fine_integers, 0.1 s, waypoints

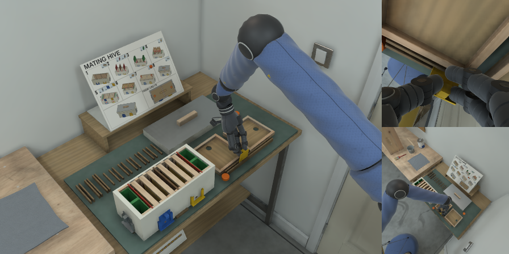R 108 -892 74, -14 40 -91, -77 -61 -15, 4, tips 0 -14 176, 15 9 177, -15 15 178. Base. Camera 818 -18 1189, -36 -65 -66, -87 49 -1
10820,-89246,7398,-25364,11741,4277,390,0,-1431,17632,1517,903,17721,-1517,1516,17836,0,0,0

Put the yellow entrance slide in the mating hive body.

10797,-89250,7448,-25367,11733,4297,0,0,-331,17232,1517,403,17521,-1517,525,17538,3,1,2
